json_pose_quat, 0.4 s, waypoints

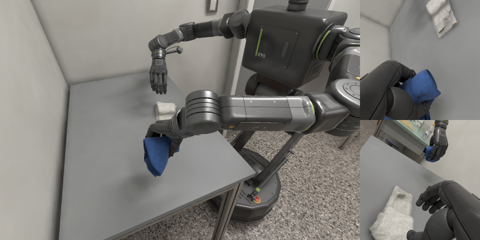R 445 -257 296, 14 25 -96, 46 84 28, 46, tips 15 17 124, 21 77 125, 4 77 125, -12 78 122, -28 80 109. L 633 81 305, 31 -2 -95, 8 100 0, 16, tips 15 -32 124, 21 -63 125, 4 -63 125, -12 -58 122, -27 -60 110. Base. Camera 794 405 707, -43 -65 -62, -83 56 0
{"right": {"position": [0.445, -0.257, 0.296], "rotation": [0.037, 0.248, 0.958, 0.138], "gripper": 0.046, "thumb": [0.015, 0.017, 0.124], "index": [0.021, 0.077, 0.125], "middle": [0.004, 0.077, 0.125], "ring": [-0.012, 0.078, 0.122], "little": [-0.028, 0.080, 0.109]}, "left": {"position": [0.633, 0.081, 0.305], "rotation": [0.156, 0.038, 0.987, -0.005], "gripper": 0.016, "thumb": [0.015, -0.032, 0.124], "index": [0.021, -0.063, 0.125], "middle": [0.004, -0.063, 0.125], "ring": [-0.012, -0.058, 0.122], "little": [-0.027, -0.060, 0.110]}, "base": [0.000, 0.000, 0.000]}

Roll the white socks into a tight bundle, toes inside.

{"right": {"position": [0.445, -0.258, 0.296], "rotation": [0.037, 0.249, 0.957, 0.143]}, "left": {"position": [0.634, 0.081, 0.304], "rotation": [0.151, 0.045, 0.988, -0.006], "gripper": 0.015, "thumb": [0.015, -0.033, 0.124], "index": [0.021, -0.062, 0.125], "ring": [-0.012, -0.060, 0.122]}, "base": [0.001, 0.000, 0.000]}
